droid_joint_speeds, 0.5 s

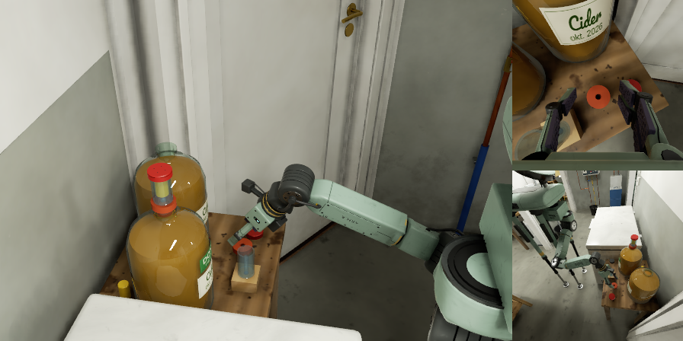R joints 105 60 -77 113 -129 80 24, 640 -415 83, 51 -26 -82, -45 -89 0, 70. Torso joints 599. Base. Camera 457 538 945, 13 -81 -57, -99 -16 0

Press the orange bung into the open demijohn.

[0.03, -0.05, -0.06, -0.01, -0.06, -0.04, 0.00, 0.45, 0.000, 0.000, 0.000, 0.000]
